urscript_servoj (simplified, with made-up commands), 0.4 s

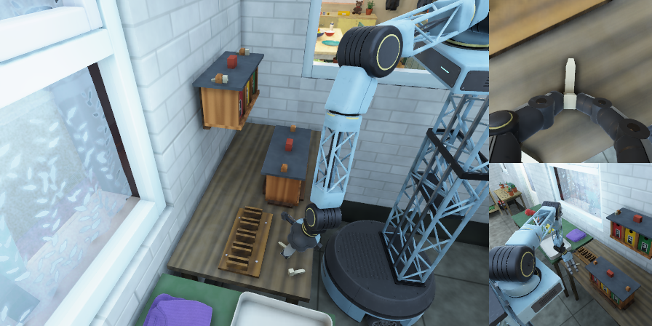R joints -37 92 12 76 104 -33 55, 578 392 25, 24 -25 -94, -60 -80 6, 8, tips 0 -18 175, 30 120 161, 0 13 178, -30 121 160. Torso joints 934. Base. Camera 675 1053 923, 9 -79 -61, -99 -12 0
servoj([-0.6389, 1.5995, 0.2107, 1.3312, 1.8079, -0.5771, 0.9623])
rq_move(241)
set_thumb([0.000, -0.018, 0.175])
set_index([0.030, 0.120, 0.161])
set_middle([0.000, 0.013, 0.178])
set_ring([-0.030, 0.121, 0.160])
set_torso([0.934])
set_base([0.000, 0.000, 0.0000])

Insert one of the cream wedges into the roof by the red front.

servoj([-0.6318, 1.5538, 0.2162, 1.3835, 1.8076, -0.5849, 0.9662])
rq_move(255)
set_thumb([0.000, 0.006, 0.164])
set_index([0.030, 0.108, 0.169])
set_middle([0.000, -0.024, 0.156])
set_ring([-0.030, 0.108, 0.169])
set_base([0.000, 0.000, -0.0003])
